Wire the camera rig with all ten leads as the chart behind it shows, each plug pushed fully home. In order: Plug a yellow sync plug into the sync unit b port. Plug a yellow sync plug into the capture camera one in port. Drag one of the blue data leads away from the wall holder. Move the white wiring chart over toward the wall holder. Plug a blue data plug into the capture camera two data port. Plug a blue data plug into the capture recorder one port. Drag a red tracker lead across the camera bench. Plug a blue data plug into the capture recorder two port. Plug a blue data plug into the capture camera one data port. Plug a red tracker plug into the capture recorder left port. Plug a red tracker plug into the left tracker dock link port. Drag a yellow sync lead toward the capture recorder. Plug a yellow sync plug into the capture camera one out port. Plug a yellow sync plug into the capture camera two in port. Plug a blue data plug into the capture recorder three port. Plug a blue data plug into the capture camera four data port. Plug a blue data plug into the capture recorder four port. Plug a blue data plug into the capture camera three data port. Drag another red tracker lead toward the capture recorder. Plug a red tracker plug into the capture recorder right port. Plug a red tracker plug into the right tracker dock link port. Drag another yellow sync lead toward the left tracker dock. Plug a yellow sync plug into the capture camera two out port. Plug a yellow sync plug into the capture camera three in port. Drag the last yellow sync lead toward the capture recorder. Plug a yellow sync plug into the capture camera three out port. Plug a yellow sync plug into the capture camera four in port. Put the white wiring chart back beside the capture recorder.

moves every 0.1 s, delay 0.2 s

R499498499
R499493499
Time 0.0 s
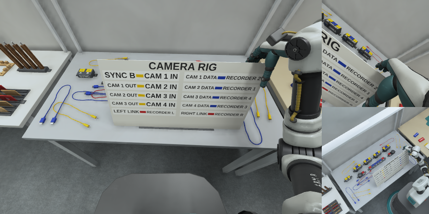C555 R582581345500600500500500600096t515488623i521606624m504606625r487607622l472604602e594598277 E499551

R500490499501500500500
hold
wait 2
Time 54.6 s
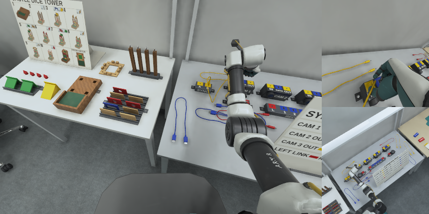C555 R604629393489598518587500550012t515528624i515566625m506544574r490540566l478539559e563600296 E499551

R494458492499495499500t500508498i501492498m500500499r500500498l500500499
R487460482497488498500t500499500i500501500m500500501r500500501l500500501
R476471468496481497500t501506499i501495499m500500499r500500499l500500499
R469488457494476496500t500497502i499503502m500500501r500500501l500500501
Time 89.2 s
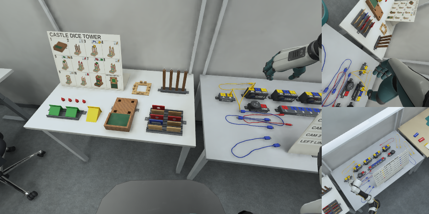C551 R613585354548583528417533545044t515517624i521576625m504576625r488577621l473579609e608587272 E499551

hold
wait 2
B499498500
B498494499
B497488498
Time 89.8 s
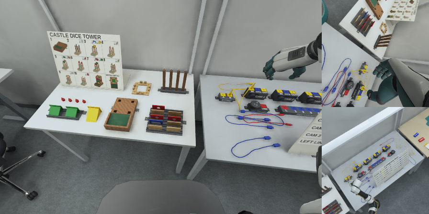C551 R613585354549583528417533546044t515517624i521576625m504576625r488577621l473579609e608587272 E499551

B495484497
B494479496
B493475495
B492471494
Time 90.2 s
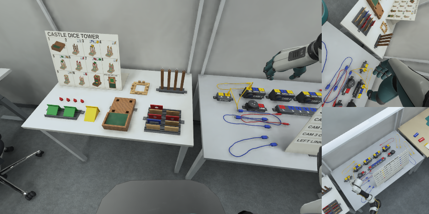C552 R613585354549583528417533546044t515517624i521576625m504576625r488577621l473579609e610587271 E499551

B490468494
B489464493
B488461492
B488459492
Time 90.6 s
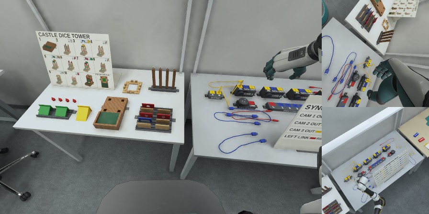C552 R613585354549583528417533546044t515517624i521576625m504576625r488577621l473579609e611587271 E499551

B487456492
B486455491
B486454491
B486454491
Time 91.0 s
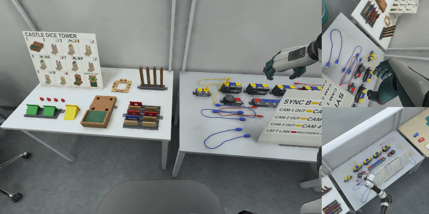C552 R613585354549583528417533546044t515517624i521576625m504576625r488577621l473579609e611587271 E499551

B486453491
B486455491
B487455491
B487457492
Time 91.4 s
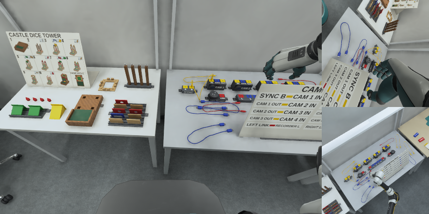C551 R613585354549583528417533546044t515517624i521576625m504576625r488577621l473579609e611587271 E499551

B488458492
B488461493
R498498499 B489464493
B490467494
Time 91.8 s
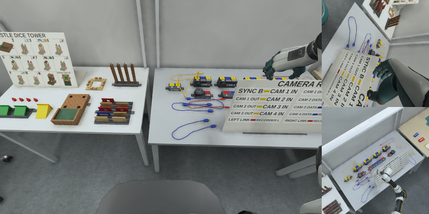C551 R612585354549583528417533546044t515517624i521576625m504576625r488577621l473579609e610587272 E499551

B492470494
B493475495
B494479496
B495483497
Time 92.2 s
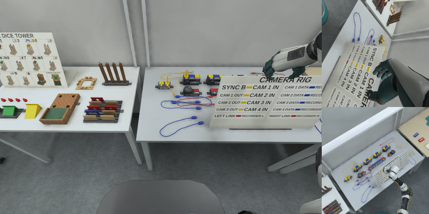C551 R612585354549583528417533546044t515517624i521576625m504576625r488577621l473579609e609587272 E499551

B496488497
B497493498
hold
hold
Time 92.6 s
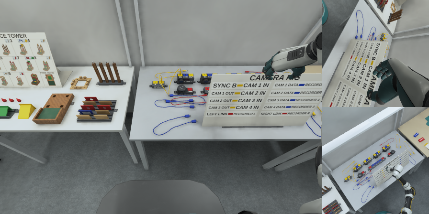C551 R612585354549583528417533546044t515517624i521576625m504576625r488577621l473579609e607587273 E499551

hold
hold
hold
hold
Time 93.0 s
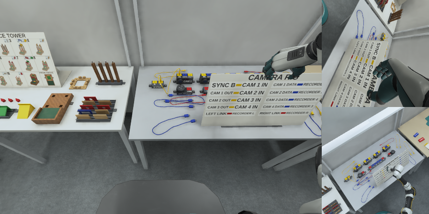C551 R612585354549583528417533546044t515517624i521576625m504576625r488577621l473579609e608587273 E499551

hold
hold
hold
R502490506501505501500
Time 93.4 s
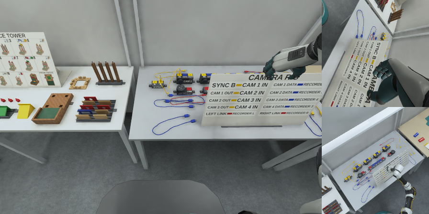C551 R613585354549583528417533546044t515517624i521576625m504576625r488577621l473579609e608587272 E499551

R507482514503511502500
R513474525504519503500
R517472533505524503500
R521478542506528503500
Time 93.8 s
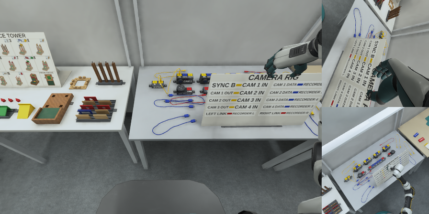C551 R615581357549583526421530554044t515517624i521576625m504576625r488577621l473579609e603587281 E499551

R524489546506531503500
R523509544506532504500
R521526538507532504500
R518538530507530503500
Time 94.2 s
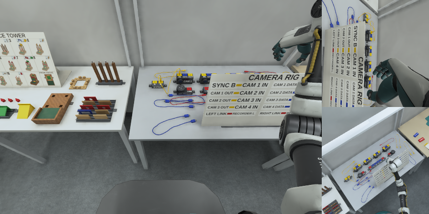C552 R624575372552585512445522581044t515517624i521576625m504576625r488577621l473579609e589581298 E499551

R514540523506526502500
R510535516505521501500
R506527512504516501500
R503514506
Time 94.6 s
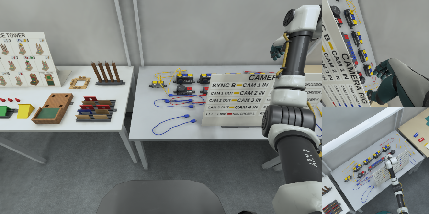C552 R630589383549587499478513597044t515517624i521576625m504576625r488577621l473579609e582584301 E499551

hold
hold
hold
hold
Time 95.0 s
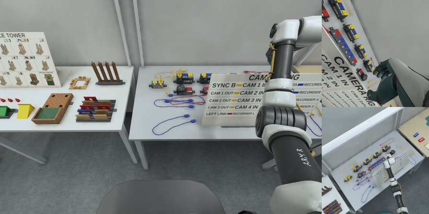C552 R632595386549587496488511599044t515517624i521576625m504576625r488577621l473579609e581585301 E499551

hold
hold
R498498498500501500500
hold
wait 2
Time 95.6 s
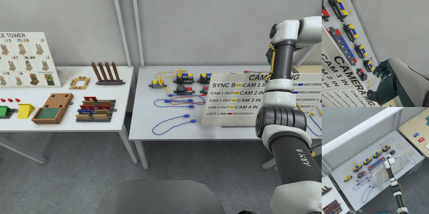C552 R632595385549587496489511599044t515517624i521576625m504576625r488577621l473579609e581585302 E499551

R499508495
R499519492
R499527489
R499527489
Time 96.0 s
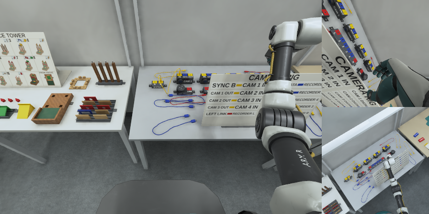C552 R632599384549587496489511599044t515517624i521576625m504576625r488577621l473579609e582588300 E499551

R499527489
R499525490
R499516493
R499506496
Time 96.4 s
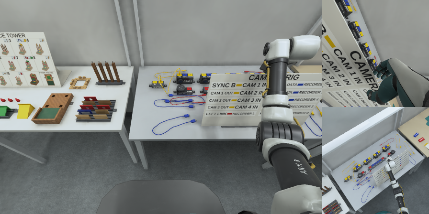C552 R632610381549587496489511599044t515517624i521576625m504576625r488577621l473579609e583595293 E499551

hold
hold
Rt500506500i500494500m500494500r499494500l500495500
Rt500512500i500488500m500488500r499488500l500489500
Ri500488500m500488500r500488500l500489500
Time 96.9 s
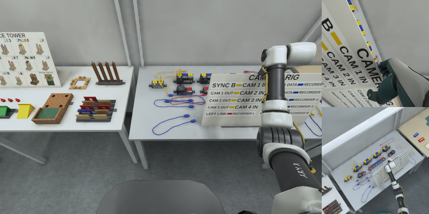C552 R632612380549587496489511599042t515518624i521575625m504575625r488576622l473578609e583596292 E499551

Rt500509500i500495500m500495500r500495500l500490500
Rt500502500i500496500m500496500r500495500l500495500
Rt500502500i500497500r500497500l500497500
Rt500502499m500498499
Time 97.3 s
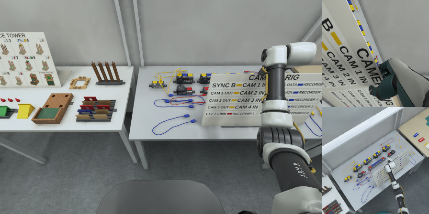C552 R632612380549587496489511599019t515530624i521564625m504564625r487565622l472565610e583596292 E499551

Rt501514496i500493497m500496498
Rt500504499i500497499m500498499
Rt501512496i499493498m500496499r500497500l500498500
Rt503520491i499489496m500494498r500494500l500494500
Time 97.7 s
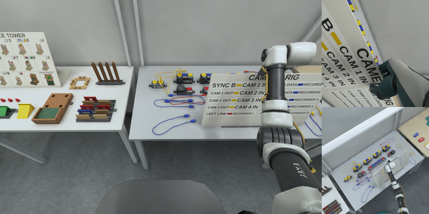C552 R632612380549587496489511599008t515537622i521558624m504560624r487562622l472564610e583596292 E499551

Rt503520491
Rt499489504i501507502m500504502r500503500l500503500
Rt499486505i501508503m500506503l500503500
Rt499486505i501508503l500504499
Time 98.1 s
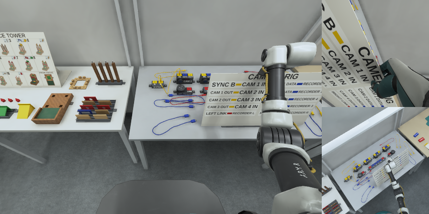C552 R632612380549587496489511599000t516542621i521556624m504557624r487558622l472561610e583596292 E499551

Rt499492502i500502500m500502500
Rt500501500l500501500
Rt500504499i500498500m500499500
Rt502517497i500487496m500489497r500493500l500506500
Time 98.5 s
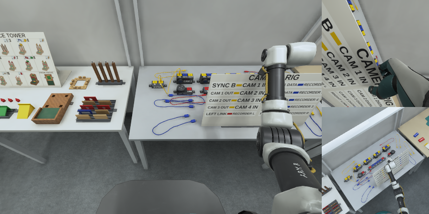C552 R632612380549587496489511599019t515528626i521562625m504562625r487562622l472564609e583596292 E499551

Ri500486495
Rt502513497i499486494m501491497
Rt502516495i498487493m501494497
Rt503522492i498487493m501492496
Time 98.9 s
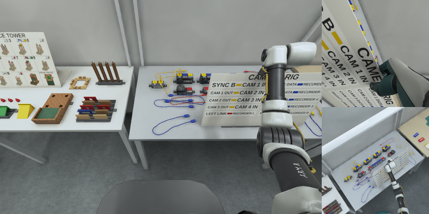C552 R632612380549587496489511599000t516538624i521553623m504553623r487556622l472570609e583596292 E499551

Rt504528489i500487493m501490495
Rt505530486m501488494
Rt504531485m500488493
Rt503533483m498487492
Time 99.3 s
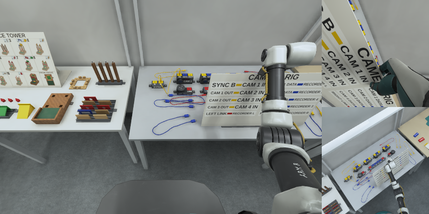C552 R632611380549587496489511599000t517539625i524552622m507552623r487555622l472570609e583596292 E499551

hold
hold
hold
hold
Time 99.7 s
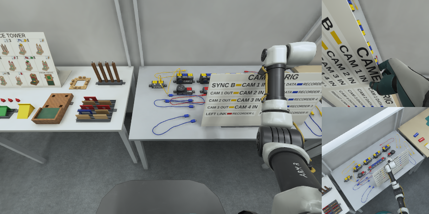C551 R632612380549587496489511599000t517540625i526552622m501552623r487555622l472570609e583596292 E499551

R500496490503497500500
R501493481505493500500
R502491469507490500500
R502491462508489500500
R501492459509488500500
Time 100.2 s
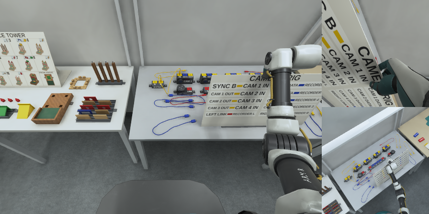C552 R632610375549587504482506598000t517540624i527553623m501552623r487555622l472570609e590600283 E499551

R500494462507488501500
R499495475504492501500
R498495490
R497494500i495489495m502500499
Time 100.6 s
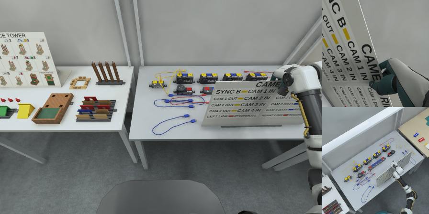C551 R632607363547586518469497595000t519540624i527555623m502550622r487555622l472570609e609595259 E499551

R497491502500499500500
R497485501t500528486m502499498
R498479499t498519491i495484493m502494495
R499475498t498517492m502489493
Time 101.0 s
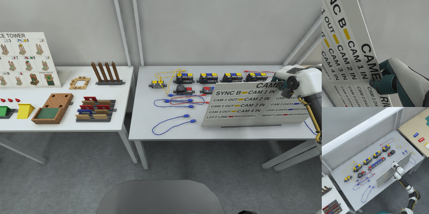C552 R632606362546587518468497595000t520545623i527558624m503555624r487555622l472570609e610593257 E499551

R498473497m501487493
R498474498
R498476499
R498477499t498518493i494489495m498493498r500499499
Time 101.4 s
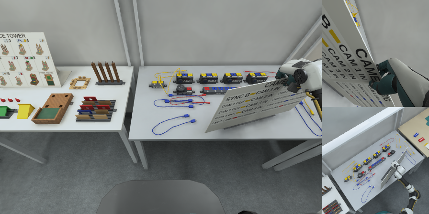C551 R631598362546587519468497595000t519541624i528553623m506554623r487556622l472570609e611590259 E499551

R498477499t498516494i495491496m499490497r501497499
R498477499t498514495m499489496r501496498
R498477499t498513495m500487493r501495499
R498478498t498512495m501488492
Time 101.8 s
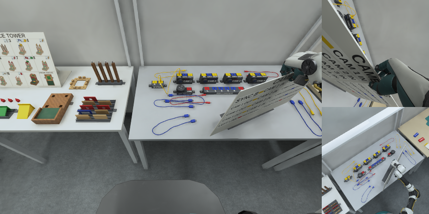C552 R631591362546587519468497595000t518538625i526551622m504552624r488555621l472570609e611588262 E499551

R498478498i497493497r500499500
R498478499
R498477499
R498477499
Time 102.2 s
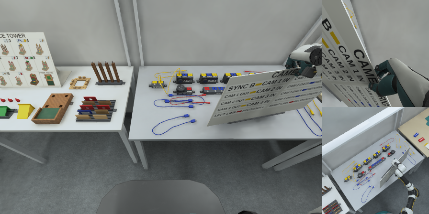C552 R632584362546587519468497595000t518535625i527550622m507548621r488552621l472570609e611586266 E499551

R498478498
R499483499t499509497m500506504r499503501
R500484499
R499486500
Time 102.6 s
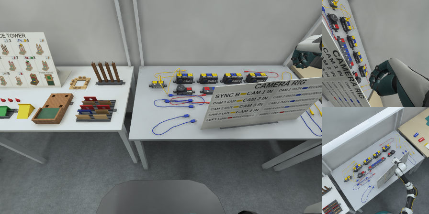C551 R632576362547586519468496595000t517541624i526548621m506545619r488553621l472570609e610585271 E499551

Rm499504502r500501500
R498496500t500508497m499503501
R499498499
hold
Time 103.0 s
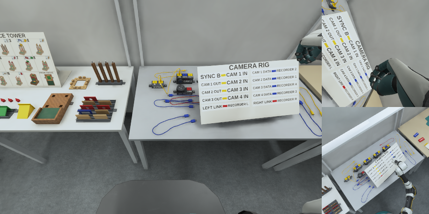C551 R632573362546587519468497595000t516542623i526548621m505549621r487555621l472570609e609584273 E499551

hold
hold
Rt499486501i496495496m500495495r502489494l500492500
Rt501480502r502487493l501487498
Rt501469503i496495496m500495495r502487493l502487498
